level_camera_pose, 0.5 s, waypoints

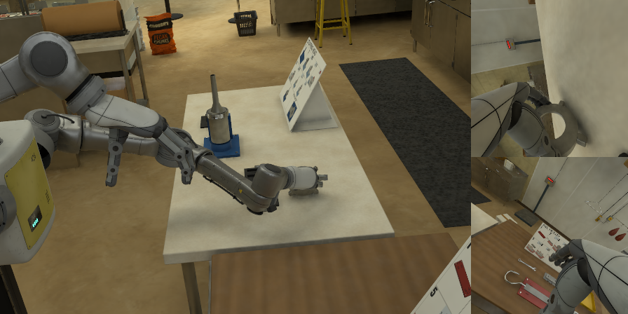R -180 405 771, 0 100 0, 100 0 1, 104, tips 9 -10 133, 25 112 135, 7 113 135, -11 113 131. L 129 863 1500, 2 47 88, -100 -2 3, 91, tips 10 3 135, 26 -104 136, 7 -105 136, -11 -43 67. Base. Camera 1794, -4 45 89, 100 10 0
R455601443500600500600500501104t500500500i500500500m500500500r500500500 L532716625502547588400498503091t500500500i500500500m500500500r500500500 B500500500

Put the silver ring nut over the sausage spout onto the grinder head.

L532708626501557582400501501075t499476502i499515501m499514499r500499495
